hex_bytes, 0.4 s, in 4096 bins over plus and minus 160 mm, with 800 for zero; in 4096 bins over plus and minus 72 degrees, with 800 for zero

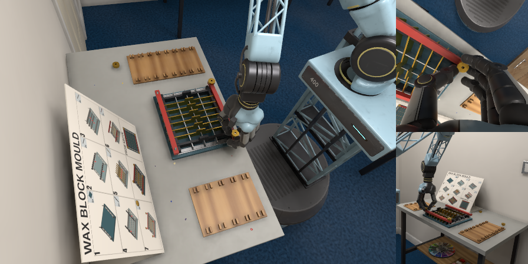R 203 744 442, 1 100 0, 77 0 -64, 15, tips 0 -19 175, 30 6 175, 0 19 179, -30 9 175. Camera 1610, 10 86 51, 99 -11 0

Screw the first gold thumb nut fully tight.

7FB7FF8008037FE8E4FFF8007EF80980080080280081D81080081D806
